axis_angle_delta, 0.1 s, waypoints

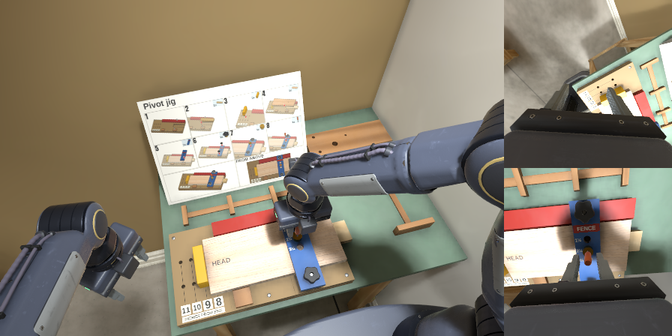R 369 29 971, 1 0 -100, 0 -100 0, 32. L 330 393 1040, 0 0 -100, 81 -59 0, 73. Base. Camera 81 177 1673, 57 -10 -82, -23 -97 -4

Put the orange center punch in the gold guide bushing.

right position: 0.0 0.0 3.0; rotation: -0.28 0.96 0.03 0.5
left position: 0.0 0.0 0.0
base: 0.0 0.0 0.0
